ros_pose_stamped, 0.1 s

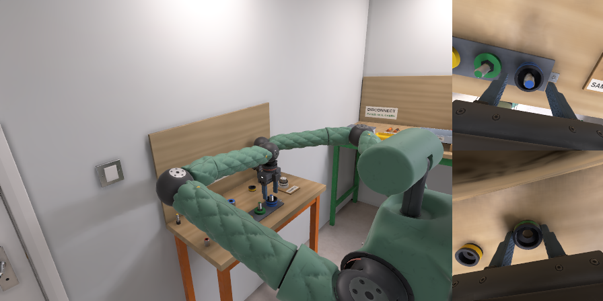R 818 -327 15, 0 0 -100, 2 -100 0, 45. L 626 -156 66, 0 0 -100, 1 -100 0, 67. Base. Camera -59 674 673, 72 -61 -33, -67 -74 -9
right_pose: {position: {x: 0.8183, y: -0.3269, z: 0.0151}, orientation: {x: -1.000, y: -0.010, z: -0.001, w: 0.001}}
right_gripper: {position: 0.0454}
left_pose: {position: {x: 0.6263, y: -0.1557, z: 0.0657}, orientation: {x: 1.000, y: 0.006, z: -0.002, w: 0.000}}
left_gripper: {position: 0.0670}
base: {forward: 0.0000, left: 0.0000, turn_left: 0.000}

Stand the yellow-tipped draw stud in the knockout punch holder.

right_pose: {position: {x: 0.8157, y: -0.3240, z: 0.0211}, orientation: {x: -1.000, y: -0.010, z: -0.001, w: 0.001}}
right_gripper: {position: 0.0354}
left_pose: {position: {x: 0.6420, y: -0.1273, z: 0.0962}, orientation: {x: 1.000, y: 0.007, z: -0.001, w: 0.000}}
left_gripper: {position: 0.0280}
